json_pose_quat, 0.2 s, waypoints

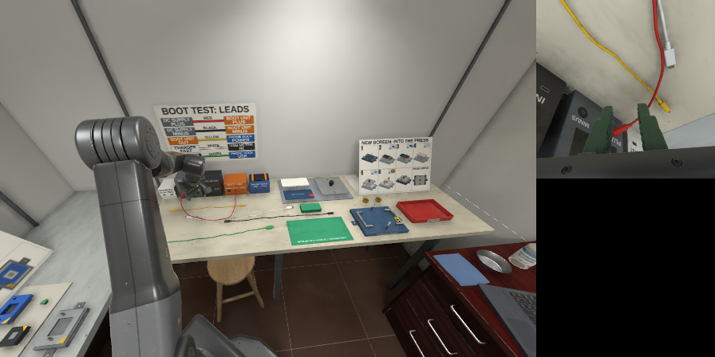R 533 -427 82, 40 3 -92, -7 100 0, 27. Base. Camera -123 -76 666, 42 -68 -60, -85 -53 0
{"arm": {"position": [0.533, -0.427, 0.082], "rotation": [0.204, -0.036, 0.978, 0.008], "gripper": 0.027}, "base": [0.000, 0.000, 0.000]}

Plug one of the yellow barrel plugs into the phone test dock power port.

{"arm": {"position": [0.557, -0.398, 0.077], "rotation": [0.203, -0.117, 0.972, 0.025]}}
